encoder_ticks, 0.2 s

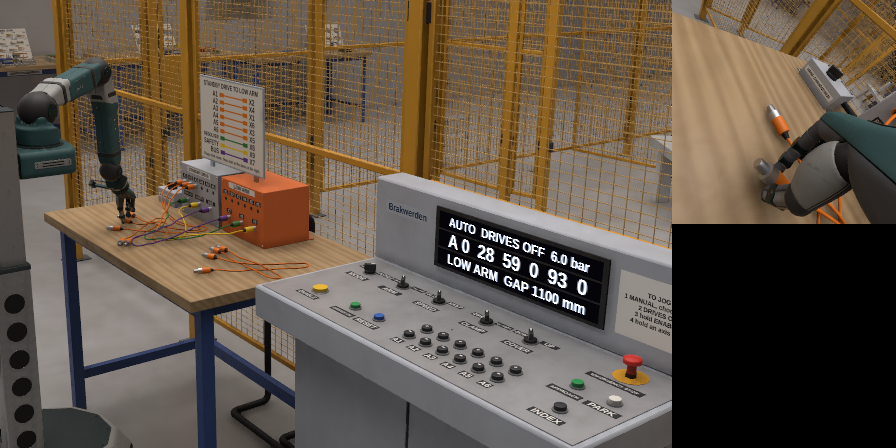R joints -35 70 106 -33 4, 465 304 871, -2 3 -100, 85 53 0, 8, tips 15 29 125, 18 58 126, 6 44 63. Torso joints 867. Base. Camera -905 -2778 1824, 58 76 -28, 80 -60 2
1650,2847,3255,1670,2088,8,15,29,125,18,58,126,6,44,63,867,0,0,2048

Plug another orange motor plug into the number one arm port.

1651,2844,3257,1670,2088,11,14,25,125,19,61,126,6,43,63,867,0,0,2048
